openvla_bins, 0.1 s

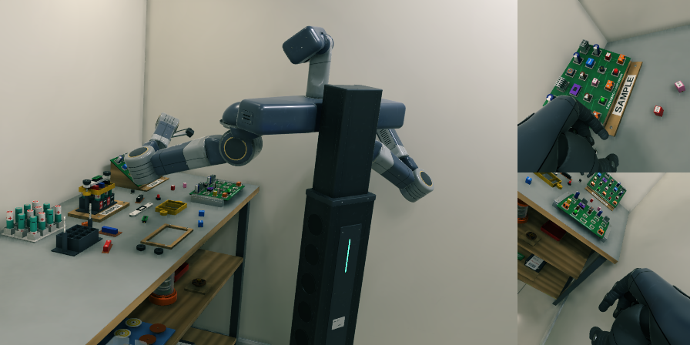R 296 -29 2079, -9 96 26, -93 -17 32, 11, tips 14 28 124, 15 66 125, 7 43 74, -10 40 66, -21 39 60. L -377 3 2038, -8 96 27, 54 27 -79, 11, tips 15 -28 124, 15 -66 125, 6 -43 74, -10 -40 66, -22 -39 60. Base. Camera 650, 9 -96 -26

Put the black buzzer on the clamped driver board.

128 128 128 128 128 128 31 128 128 128 128 128 128 128 128 128 128 128 128 128 128 128 109 133 128 129 112 125 28 128 128 128 128 128 128 128 128 128 128 128 128 128 128 128 128 128 128
